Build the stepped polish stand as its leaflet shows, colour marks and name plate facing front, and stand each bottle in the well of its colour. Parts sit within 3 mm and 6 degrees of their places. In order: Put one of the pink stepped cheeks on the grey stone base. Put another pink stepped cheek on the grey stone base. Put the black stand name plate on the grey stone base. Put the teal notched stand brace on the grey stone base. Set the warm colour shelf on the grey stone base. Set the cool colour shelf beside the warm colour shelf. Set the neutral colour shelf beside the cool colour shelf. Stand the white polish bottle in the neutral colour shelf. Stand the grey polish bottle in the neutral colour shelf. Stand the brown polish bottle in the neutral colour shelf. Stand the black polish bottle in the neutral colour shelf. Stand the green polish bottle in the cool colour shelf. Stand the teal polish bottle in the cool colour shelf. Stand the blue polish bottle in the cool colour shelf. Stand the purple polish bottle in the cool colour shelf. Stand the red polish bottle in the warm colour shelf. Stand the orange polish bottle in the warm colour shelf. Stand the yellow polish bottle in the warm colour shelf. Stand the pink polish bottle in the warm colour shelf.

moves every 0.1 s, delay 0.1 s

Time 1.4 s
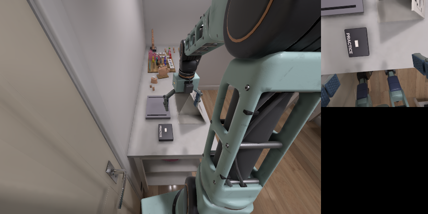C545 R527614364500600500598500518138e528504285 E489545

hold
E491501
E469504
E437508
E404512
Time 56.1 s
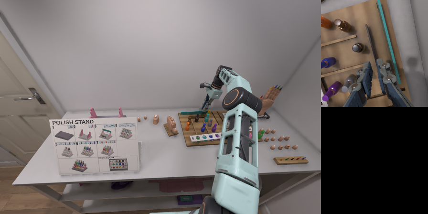C540 R579651422484599502494497600012e569570336 E498540

R499521502
R500525501
R500527500
R500526500
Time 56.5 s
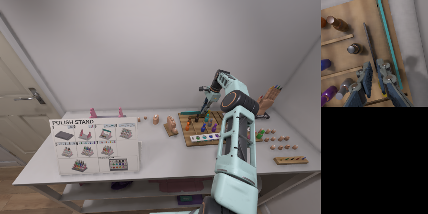C540 R579659423484599502494497600012e569575338 E498540

R500519501
R500513500500500499488
R500507500
hold
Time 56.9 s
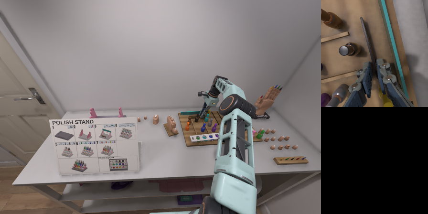C540 R579667423484599502494497600010e569579338 E498540

hold
R499493500
R497485500
R488477502
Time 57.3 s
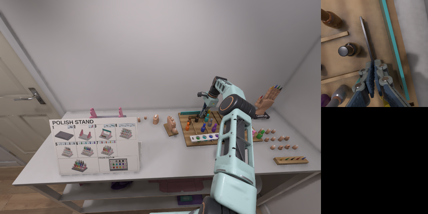C540 R579667423484599502494497600003e569579338 E498540

R476473503
R463472504
R455472504
R450474503499500501500
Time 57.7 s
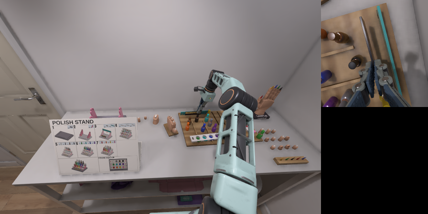C540 R569656424484599502494497600003e565570338 E498540

R450476502
R450477501
R449477501
R447479499e479486500
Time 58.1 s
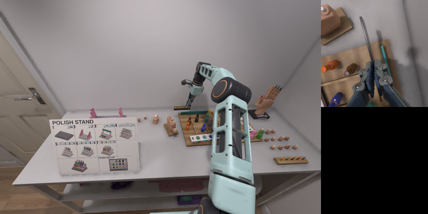C540 R548645426484599502494497600003e556561338 E498540

R447480498e479488500
R448481497e478490500
R448481496499501500500
R448483494
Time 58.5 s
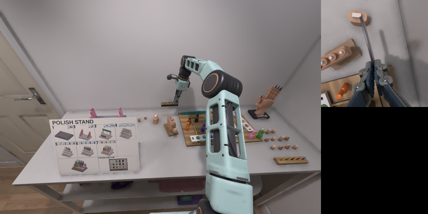C540 R525636426484599502494497600003e546555338 E498540

R448483493
R448484491
R447485490
R447487489
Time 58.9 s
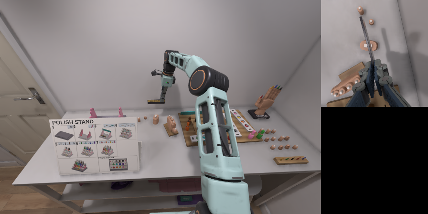C540 R502629423484599501495498600003e535551337 E498540

R448488488
R448490486499500501500
R447493484
R447497483
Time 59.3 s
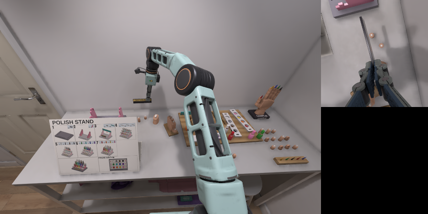C540 R479623418484599501495498600003e523549336 E498540

R447500482500501500500
R449505481
R450511480
R452518479
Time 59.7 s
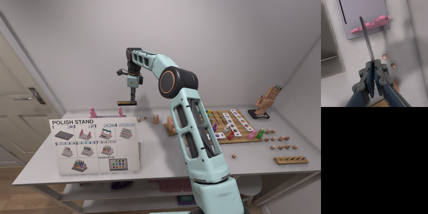C540 R455623410484599501496499600003e511550334 E498540

R455524479500500501500
R458529480
R461533480
R463537481500501501500
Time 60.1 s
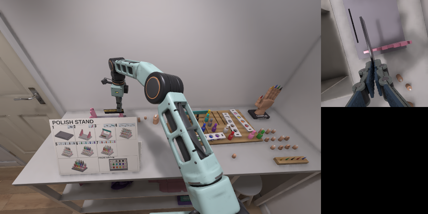C540 R435633402483599501496499600003e501554333 E498540

R465538481
R469540482
R474539485500500500500
R483532490
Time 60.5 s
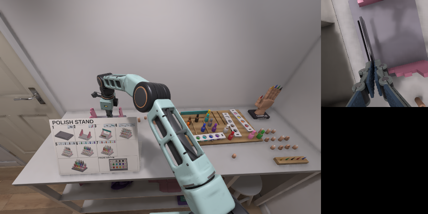C540 R420650393483599501497499600003e492561332 E498540

R492523496
R499511499
R500504500
hold
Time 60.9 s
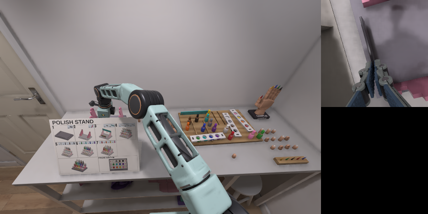C540 R415661391483599501497499600003e488567332 E498540

hold
hold
R501500498500500499500
R502501497
R502501497499500498500
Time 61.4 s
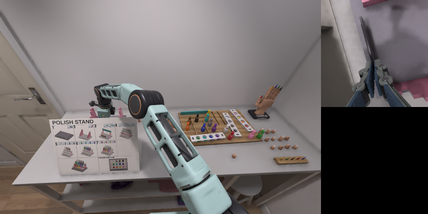C540 R415661390483599501497499600003e488566332 E498540

R502502497
R500504498
R500504500
R500504500
